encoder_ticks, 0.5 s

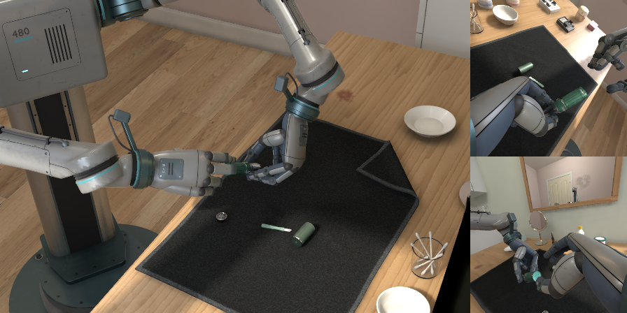R joints 90 10 91 52 -17 -51 -1, 625 178 163, -38 69 -62, 73 63 26, 40, tips 15 20 122, 24 75 123, 6 75 123, -8 31 78, -19 32 71. L joints 121 55 43 73 -7 -76 43, 584 265 85, -40 -72 -56, -82 2 57, 12, tips 14 -32 122, 24 -59 122, 6 -59 122, -8 -28 65, -17 -31 56. Torso joints 635. Camera 1524 -169 961, -71 30 -63, 43 90 -5
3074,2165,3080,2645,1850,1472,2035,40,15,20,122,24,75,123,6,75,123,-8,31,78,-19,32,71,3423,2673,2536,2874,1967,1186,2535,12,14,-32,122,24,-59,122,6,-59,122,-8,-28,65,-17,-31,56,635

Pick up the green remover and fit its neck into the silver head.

3072,2160,3079,2641,1850,1474,2033,40,15,20,122,24,75,123,6,75,123,-8,31,77,-18,32,71,3416,2673,2542,2870,1978,1180,2525,0,17,-50,115,22,-51,120,6,-52,119,-8,-28,63,-17,-31,57,635
